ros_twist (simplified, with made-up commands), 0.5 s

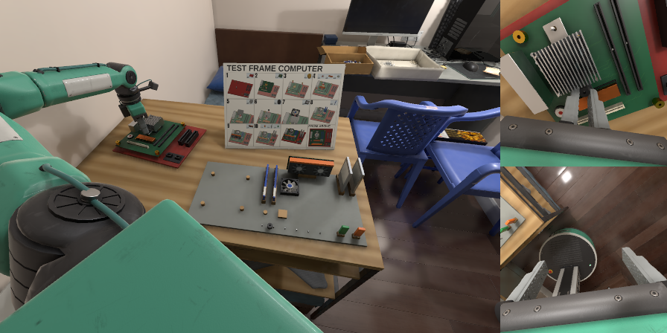R 442 -235 284, 0 0 -100, 0 -100 0, 110. L 369 797 59, 0 0 -100, -24 -97 0, 13. Base. Head 40 47. Camera 114 53 573, 52 44 -73, 64 -77 0

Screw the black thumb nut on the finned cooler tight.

right_twist: {linear: {x: 0.000, y: 0.000, z: 0.000}, angular: {x: 0.00, y: 0.00, z: 0.00}}
right_gripper: {position: 0.110}
left_twist: {linear: {x: 0.002, y: -0.008, z: -0.001}, angular: {x: 0.00, y: 0.00, z: 1.44}}
left_gripper: {position: 0.028}
cmd_vel: {linear: {x: 0.000, y: 0.000}, angular: {z: 0.000}}
head: {pan: 0.00, tilt: 0.00}
